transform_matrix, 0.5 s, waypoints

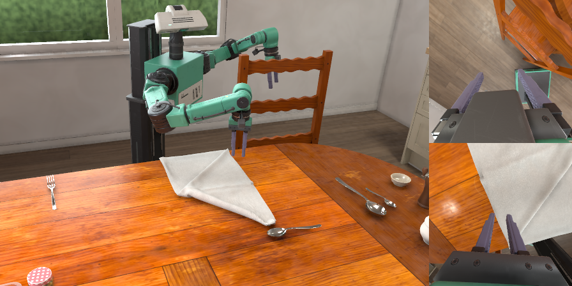R 465 -267 828, 1 -2 -100, -95 -31 -1, 26. L 403 330 917, 17 5 -99, 0 -100 -5, 80. Camera 937 -1568 1552, -36 82 -45, 91 42 4
right matrix: 0.306 -0.952 0.013 0.465 -0.952 -0.307 -0.015 -0.267 0.019 -0.008 -1.000 0.828; gripper: 0.026
left matrix: 0.986 0.005 0.166 0.403 -0.003 -0.999 0.046 0.330 0.166 -0.046 -0.985 0.917; gripper: 0.080

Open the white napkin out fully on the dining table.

right matrix: 0.174 -0.985 0.003 0.368 -0.985 -0.174 -0.005 -0.154 0.005 -0.002 -1.000 0.792
left matrix: 0.986 0.005 0.166 0.404 -0.003 -0.999 0.046 0.330 0.166 -0.046 -0.985 0.916
